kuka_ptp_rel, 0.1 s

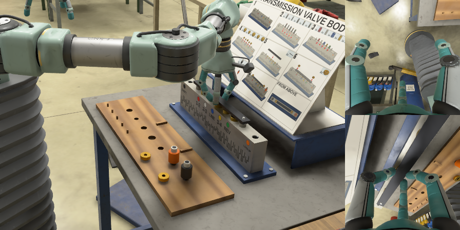R joints 91 62 -87 81 -129 113 10, 521 -473 125, 3 -2 -100, -88 47 -4, 21, tips 0 -25 146, 12 10 143, -11 10 143. L joints 113 30 -87 105 -109 121 -54, 439 109 281, 0 0 -100, 0 -100 0, 142, tips 0 82 147, 71 -41 147, -71 -41 147. Torso joints 377. Base. Camera -411 -1007 644, 71 52 -48, 61 -79 4

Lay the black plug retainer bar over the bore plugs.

R: GRIP(7.6)
R: SET_thumb({thumb_x 0.0, thumb_y -4.6, thumb_z 1.1})
R: SET_index({index_x 1.5, index_y 2.0, index_z 0.6})
R: SET_middle({middle_x -1.5, middle_y 2.0, middle_z 0.6})
